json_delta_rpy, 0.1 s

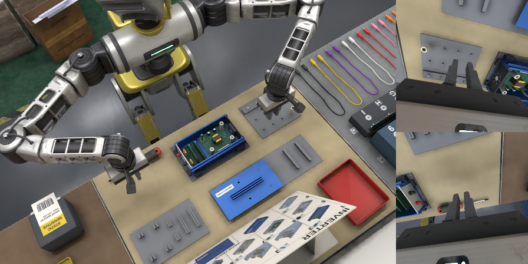R 368 -250 120, 0 0 -100, 5 -100 0, 11. L 381 245 83, 0 -1 -100, 4 -100 1, 19. Base. Camera 835 -209 1155, -43 17 -89, 48 87 -7

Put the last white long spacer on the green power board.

{"left": {"position": {"x": 0.6, "y": 20.9, "z": -0.8}}}
